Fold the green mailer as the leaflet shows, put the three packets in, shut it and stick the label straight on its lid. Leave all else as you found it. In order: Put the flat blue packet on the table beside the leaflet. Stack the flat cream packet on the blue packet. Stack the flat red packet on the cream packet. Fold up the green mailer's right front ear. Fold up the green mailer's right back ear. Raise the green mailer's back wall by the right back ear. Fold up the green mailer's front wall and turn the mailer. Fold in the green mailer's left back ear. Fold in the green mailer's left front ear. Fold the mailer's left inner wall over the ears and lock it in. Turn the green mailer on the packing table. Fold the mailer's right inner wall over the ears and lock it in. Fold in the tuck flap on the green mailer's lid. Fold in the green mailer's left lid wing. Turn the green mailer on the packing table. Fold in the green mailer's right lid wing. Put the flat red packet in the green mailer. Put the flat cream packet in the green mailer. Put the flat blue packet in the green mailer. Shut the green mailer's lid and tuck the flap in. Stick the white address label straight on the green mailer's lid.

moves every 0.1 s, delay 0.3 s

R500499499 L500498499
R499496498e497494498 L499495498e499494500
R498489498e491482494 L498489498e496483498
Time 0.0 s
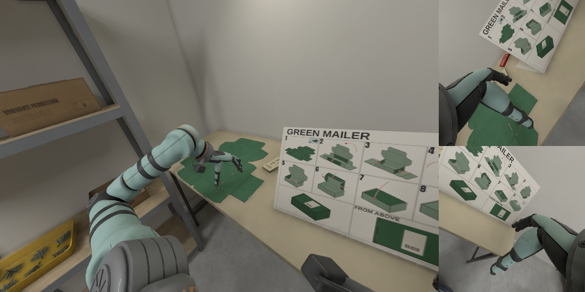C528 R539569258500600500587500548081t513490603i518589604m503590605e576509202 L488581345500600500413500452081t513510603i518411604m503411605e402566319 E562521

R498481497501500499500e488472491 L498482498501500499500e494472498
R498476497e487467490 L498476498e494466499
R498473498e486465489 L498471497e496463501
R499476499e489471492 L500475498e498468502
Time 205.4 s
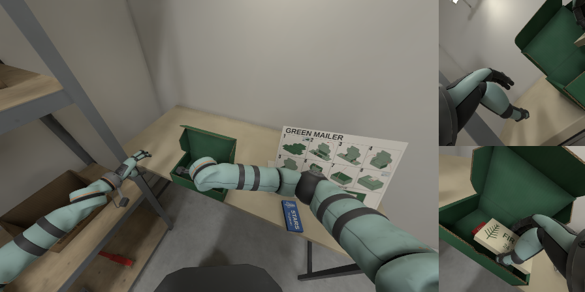C545 R486624333477597509539501592050t513507604i518569605m503570605e561588297 L426618340527571565473570435060t513497604i518424605m503424606e378595230 E497539

R503529506e497508495
R503522501
R502515499501500500500
R502507499
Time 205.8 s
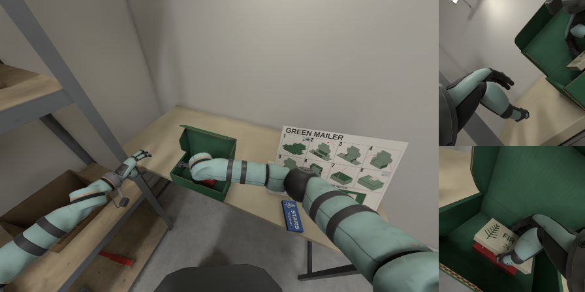C545 R483637346477597509539501592050t513507604i518569605m503570605e556587298 L426617339527571565473570435060t513497604i518424605m503424606e377595230 E497539

Rt502511500i499493500
hold
hold
hold
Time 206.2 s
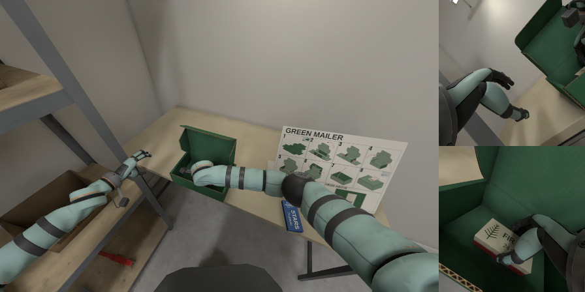C545 R483644346477597510539500592050t513507604i518569605m503570605e555590296 L426618340527571565473570435060t513497604i518424605m503424606e377595230 E497539

hold
R502498499
Rt499511499
hold
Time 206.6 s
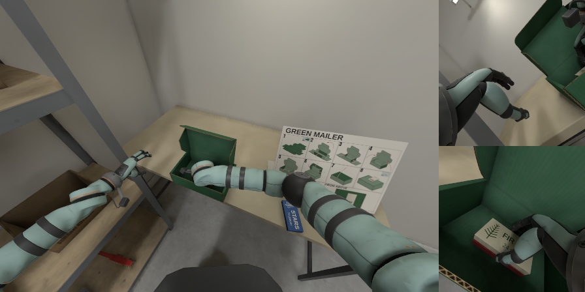C545 R484644346477597510539500592050t514507605i517569606m503569605e555590296 L426618340527571565473571435060t513497604i518424605m503424606e377595230 E497539

hold
Rt500506500i500497500m500498500
Rt501500500i500501500m500499500
Rt501499500m500501500
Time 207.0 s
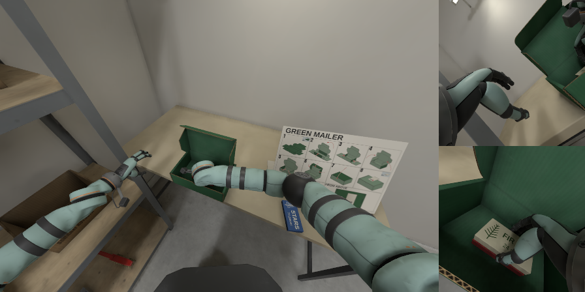C545 R484644346477597510539500592050t513507605i517569606m503569605e555590296 L426618340527571565473570435060t513497604i518424605m503424606e377595230 E497539

Rt501498500i500502500m500502500
Rt500498500i500502500m500503500
Rt500498500i500503500m500503500
Rt500492500i500509500m500509500
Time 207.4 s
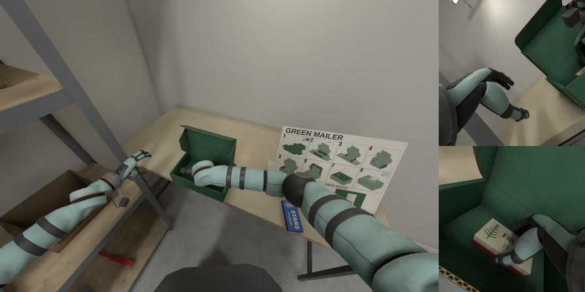C545 R484644346477597510539500592053t514505604i517571606m503570605e555590296 L426618340527571565473570435060t513497604i518424605m503424606e377595230 E497539

Rt499491500i500511500m500511500
hold
hold
hold
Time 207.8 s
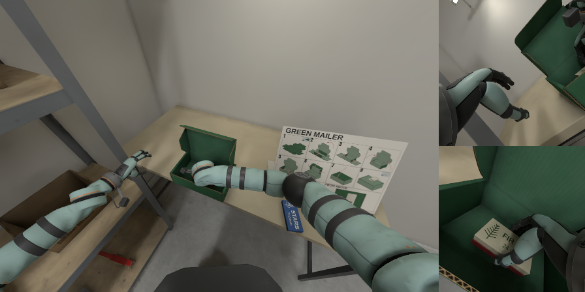C545 R484644346477597510539500592064t514500605i518577606m503576605e555590296 L426618340527571565473570435060t513497604i518424605m503424606e377595230 E497539

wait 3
R501486498
R501465497
R501455489e507487508
R500457475
